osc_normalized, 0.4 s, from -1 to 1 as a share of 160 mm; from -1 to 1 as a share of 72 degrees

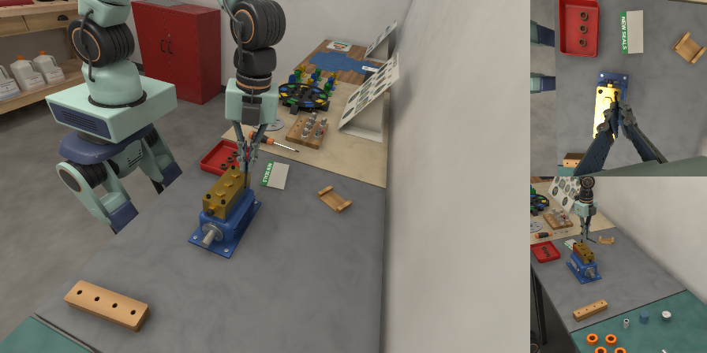R 471 -81 179, -2 1 -100, 93 37 -1, 3. Base. Camera 651 -516 541, -22 73 -64, 92 37 10

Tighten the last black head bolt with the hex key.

[-0.063, -0.008, -0.001, 0.004, 0.003, -0.399, 1.00, 0.000, 0.000, 0.000]
